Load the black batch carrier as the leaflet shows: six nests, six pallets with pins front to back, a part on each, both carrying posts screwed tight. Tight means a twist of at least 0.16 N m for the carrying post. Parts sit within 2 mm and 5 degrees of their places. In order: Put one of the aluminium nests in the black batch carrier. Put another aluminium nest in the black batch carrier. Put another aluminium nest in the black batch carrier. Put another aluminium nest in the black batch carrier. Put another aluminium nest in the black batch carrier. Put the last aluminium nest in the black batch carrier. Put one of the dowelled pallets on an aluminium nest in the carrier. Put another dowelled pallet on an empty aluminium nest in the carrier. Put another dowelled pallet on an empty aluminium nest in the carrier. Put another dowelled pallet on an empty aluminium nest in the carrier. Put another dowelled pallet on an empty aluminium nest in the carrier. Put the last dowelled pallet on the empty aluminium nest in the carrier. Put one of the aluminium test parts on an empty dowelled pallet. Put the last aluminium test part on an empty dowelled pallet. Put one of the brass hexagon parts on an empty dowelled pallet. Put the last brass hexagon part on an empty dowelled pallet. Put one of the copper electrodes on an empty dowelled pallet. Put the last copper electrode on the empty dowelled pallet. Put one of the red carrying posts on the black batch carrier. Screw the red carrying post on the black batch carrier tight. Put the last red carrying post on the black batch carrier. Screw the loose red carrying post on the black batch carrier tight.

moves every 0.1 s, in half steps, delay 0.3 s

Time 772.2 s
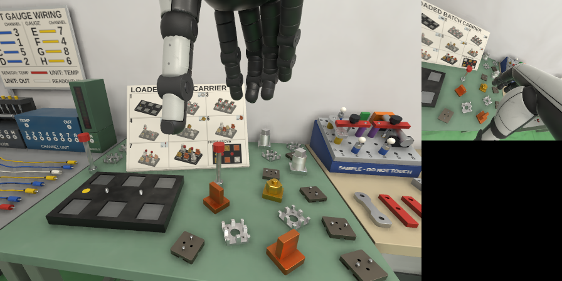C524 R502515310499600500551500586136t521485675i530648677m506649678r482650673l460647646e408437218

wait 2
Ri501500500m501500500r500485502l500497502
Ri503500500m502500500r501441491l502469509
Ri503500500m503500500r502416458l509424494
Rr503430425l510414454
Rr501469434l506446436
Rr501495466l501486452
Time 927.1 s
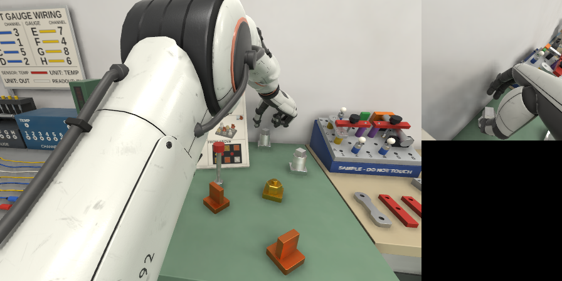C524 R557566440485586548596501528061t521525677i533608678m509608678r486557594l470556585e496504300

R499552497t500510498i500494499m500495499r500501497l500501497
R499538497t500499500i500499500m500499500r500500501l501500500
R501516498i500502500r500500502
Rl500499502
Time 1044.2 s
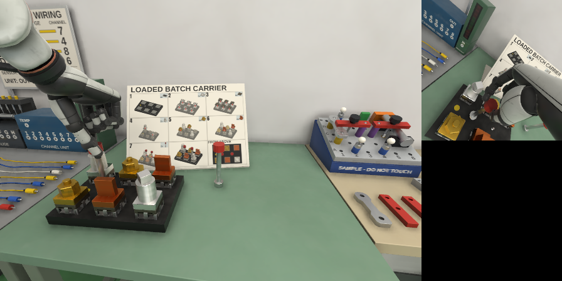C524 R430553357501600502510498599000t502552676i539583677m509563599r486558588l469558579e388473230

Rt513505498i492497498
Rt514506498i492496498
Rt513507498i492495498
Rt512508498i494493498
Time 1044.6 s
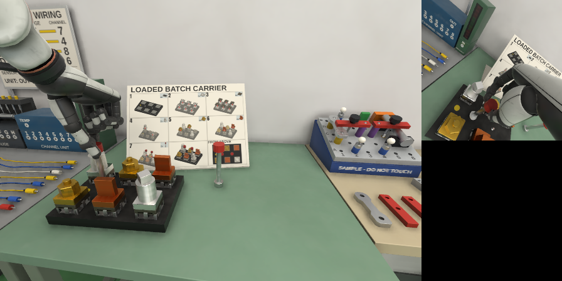C524 R429553357501600502510498599006t507548677i534587678m509563599r486558588l469558579e388473230

Rt510509497i496492498
Rt504499499i497501499
Rt502496499i499504499
Rt499496500i501504500
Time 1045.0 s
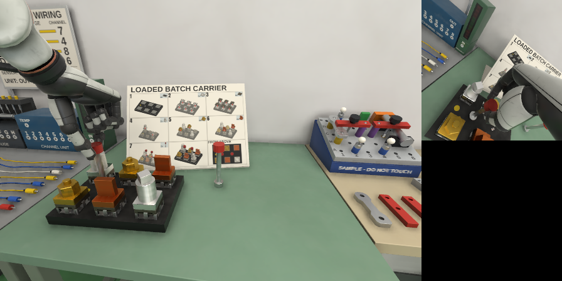C524 R429553357501600502510498599011t517545677i524592678m509563599r486558588l469558579e388473230

Rt493499500i507502500
Rt486503500i514497500
Rt482508500i517492500
Rt486510500i512490500
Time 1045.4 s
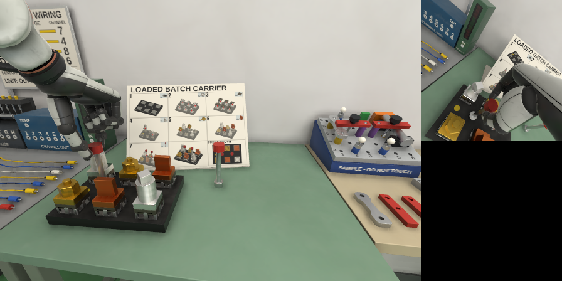C524 R429553357501600502510498599017t520541676i523596678m509563599r486558588l469558579e388473230

Rt495510500i505491500
Rt504510500i498491499
Rt508510499i495491498
Rt508507499i495494498
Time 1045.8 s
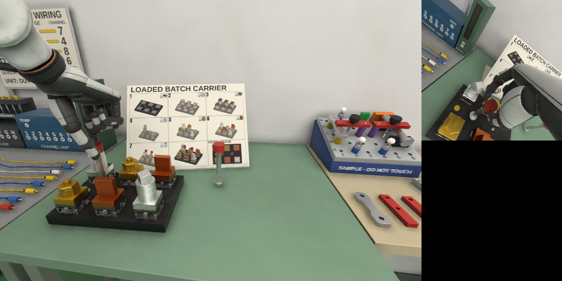C524 R429553357501600502510498599007t502547677i541589678m509563599r486558588l469558579e388473230

Rt509506499i496496498
Rt510505499i496497498
Rt511505499i494498498
Rt512505498i492498498
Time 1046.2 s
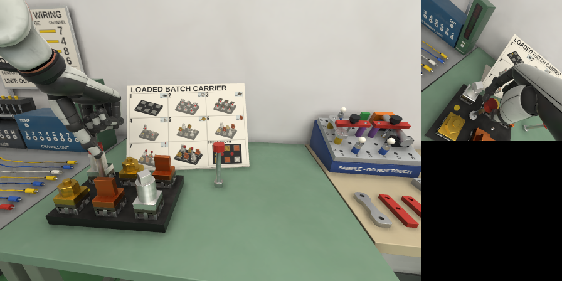C524 R429553357501600502510498599000t503552676i538583677m509563599r486558588l469558579e388473229

Rt513505498i492497498
Rt513507498i492495498
Rt512508498i493494498
Rt511509497i495493498
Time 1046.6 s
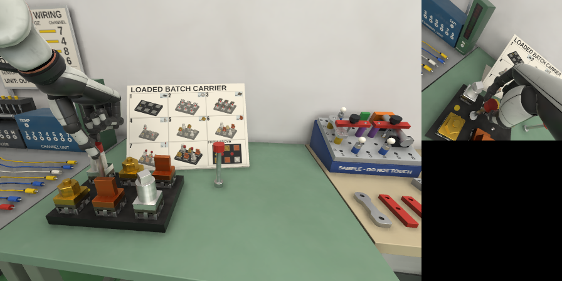C524 R429553357501600502510498599007t509547677i532589678m509563599r486558588l469558579e388473230

Rt506500499i497501500
Rt503497499i498503500
Rt501496500i499504500
Rt496498500i504502500
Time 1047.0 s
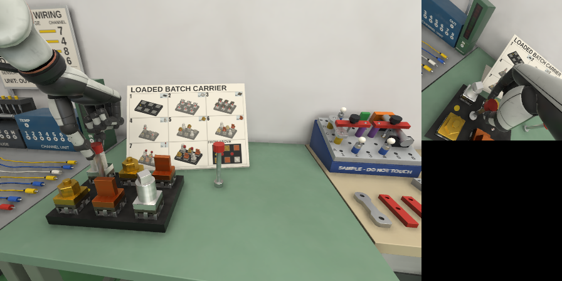C524 R430553357501600502510498599012t519544677i523592678m509563599r486558588l469558579e388473230

Rt488501500i511499500
Rt483506500i517494500
Rt484510500i516491500
Rt491510500i508491499
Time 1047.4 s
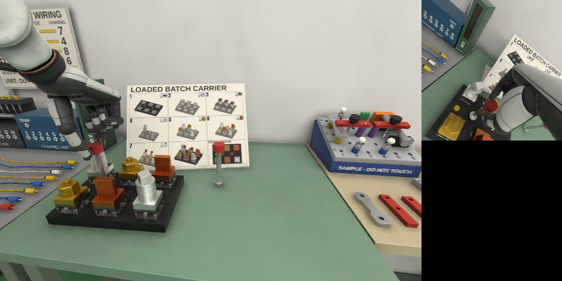C524 R429553357501600502510498599017t520541676i523596678m509563599r486558588l469558579e388473230

Rt500510500i500491499
Rt506510499i495491498
Rt508510499i495492498
Rt509506500i496496499
